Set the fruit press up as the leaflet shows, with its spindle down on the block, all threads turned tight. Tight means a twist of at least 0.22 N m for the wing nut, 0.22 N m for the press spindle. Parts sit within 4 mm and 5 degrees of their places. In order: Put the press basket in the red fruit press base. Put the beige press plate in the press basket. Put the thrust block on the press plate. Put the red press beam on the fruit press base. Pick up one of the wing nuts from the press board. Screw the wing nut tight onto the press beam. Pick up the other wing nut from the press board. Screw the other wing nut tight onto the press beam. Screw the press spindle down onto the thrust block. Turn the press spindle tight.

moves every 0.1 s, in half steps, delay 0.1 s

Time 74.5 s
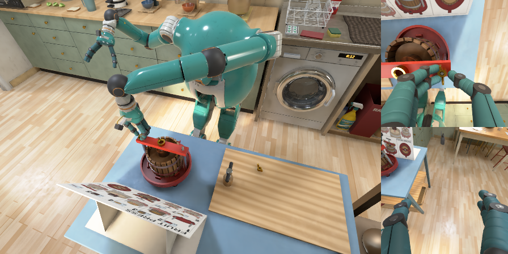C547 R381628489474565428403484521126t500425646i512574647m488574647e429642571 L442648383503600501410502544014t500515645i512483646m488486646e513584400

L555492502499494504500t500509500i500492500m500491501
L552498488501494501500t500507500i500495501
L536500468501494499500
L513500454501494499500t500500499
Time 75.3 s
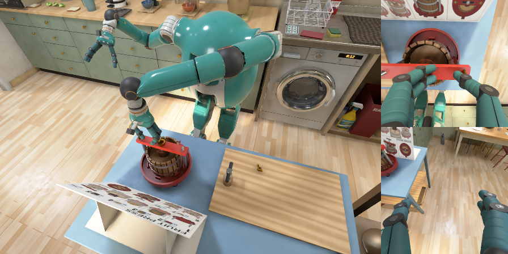C547 R381628489474565428403484521126t500425646i512574647m488574647e429642571 L450647375500600500407500537031t500524644i512476647m488477647e521581393

L467500538500494500500
L487500549500494500500
L511500546500494500500t500503501
L532502536500494500500
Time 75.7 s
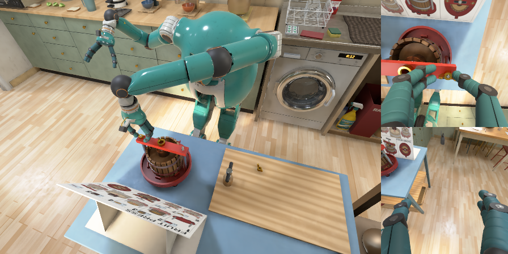C547 R381628489474565428403484521126t500425646i512574647m488574647e429642571 L445647383500600500405500533032t500525645i512476647m488477647e519580395

L544500511500496500500e543466472
L546500489500496500500
L533500468501494499500t500497500
L513500454500494500500
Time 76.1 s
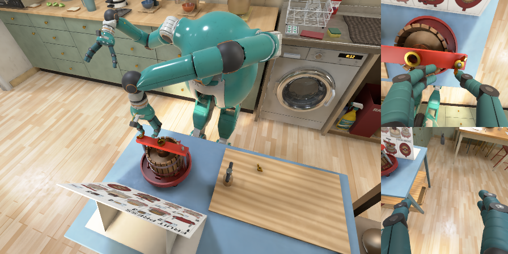C547 R381628489474565428403484521126t500425646i512574647m488574647e429642571 L452647385500600500404500530036t500529646i512476647m488477647e526575391

L487502452500494500500t500495499
L466502460500494500500
L453502489500494500500
L451500514500494500500
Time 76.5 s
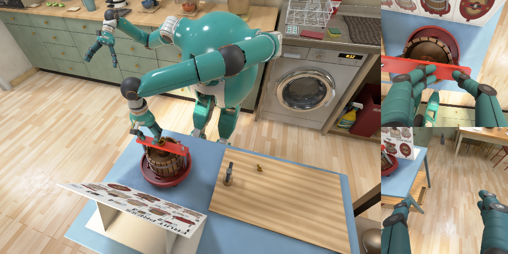C547 R381628489474565428403484521126t500425646i512574647m488574647e429642571 L451647376500600500403500526030t500523645i512476647m488477647e524579391

L466500537500494500500
L486502550499494499500t500504501
L510500548499494501500
L532500536500496500500t500503501
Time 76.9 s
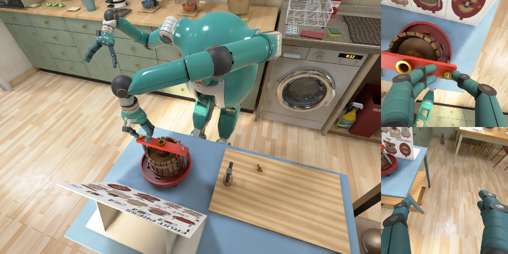C547 R381628489474565428403484521126t500425646i512574647m488574647e429642571 L445647383500600500402500520031t500524645i512476647m488477647e519579395

L546500513500496500500t500501500
L546500491500494500500
L531500469501494499500t500498499
L513502454501496499500t500496499
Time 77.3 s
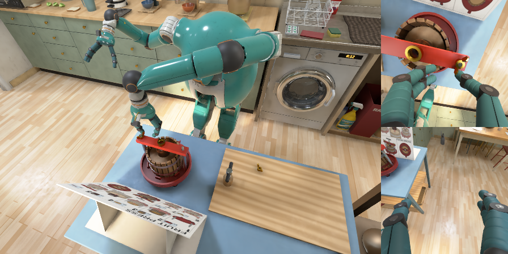C547 R381628489474565428403484521126t500425646i512574647m488574647e429642571 L453647385500600499401500517036t500529646i512476647m488477647e527575390

L490502452500494500500t500495499
L467502459500492500500
L454502485500494500500
L451502512500494500500
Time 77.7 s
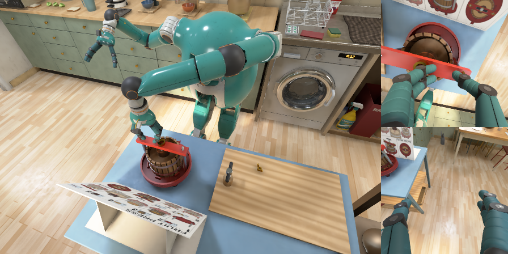C547 R381628489474565428403484521126t500425646i512574647m488574647e429642571 L450648377500600501401500512029t500522645i512476647m488477647e521580393

L464500535500494500500t500503501
L483500550500494500500t500504501
L509500549499496501500t500504501
L531500537500496500500t500503500
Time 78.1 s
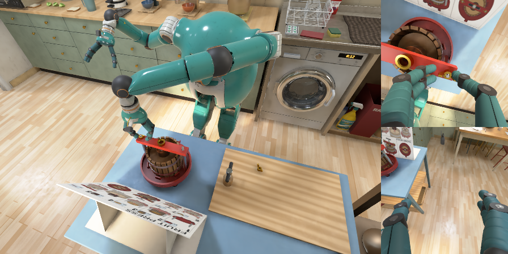C547 R381628489474565428403484521126t500425646i512574647m488574647e429642571 L445648384500600500400500508032t500525646i512476647m488477647e519579395

L544500514500494500500e540466477
L546500491500494500500
L534500469500496500500t500497500
L515504454501494499500t500495499
